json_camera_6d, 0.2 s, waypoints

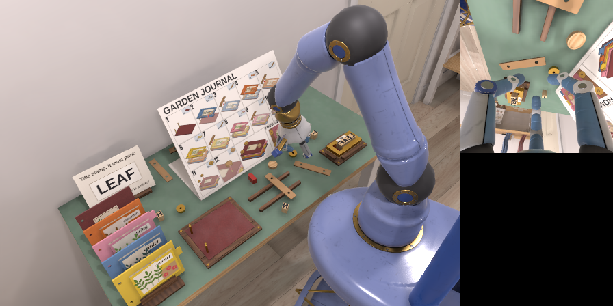R 212 -17 1142, 33 48 82, -40 -71 58, 44, tips 0 -31 146, 26 15 147, -26 15 147. Base. Camera 908, -8 -69 -72
{"arm": {"position": [0.212, -0.017, 1.142], "rotation": [-0.857, 0.513, 0.043, -0.398, -0.713, 0.577], "gripper": 0.044, "thumb": [0.000, -0.031, 0.146], "index": [0.026, 0.015, 0.147], "middle": [-0.026, 0.015, 0.147]}, "base": [0.000, 0.000, 0.000]}

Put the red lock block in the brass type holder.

{"arm": {"position": [0.195, -0.010, 1.138], "rotation": [-0.678, 0.706, -0.202, -0.674, -0.489, 0.554], "gripper": 0.044, "thumb": [0.000, -0.030, 0.146], "index": [0.025, 0.014, 0.147], "middle": [-0.026, 0.015, 0.147]}, "base": [0.000, 0.000, 0.000]}
